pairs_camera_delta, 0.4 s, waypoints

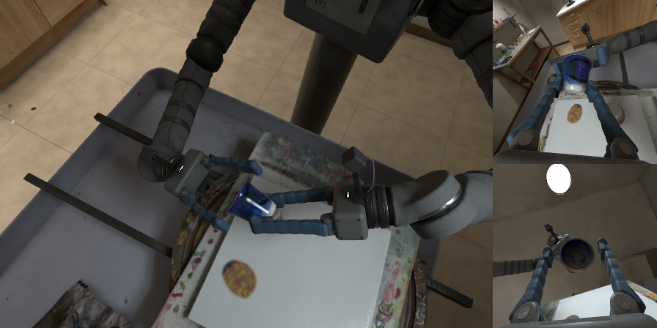R -17 52 515, 71 21 -68, -51 82 -27, 96. L 31 83 516, -92 11 39, 30 -46 83, 49. Camera 887, 3 -44 -90

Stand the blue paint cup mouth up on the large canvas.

R: position x=+0 y=+0 z=+0 rotation rx=+0.0 ry=+0.1 rz=+0.2 grip=-31 | L: position x=-1 y=+1 z=+0 rotation rx=-0.1 ry=+0.0 rz=+0.0 grip=-2
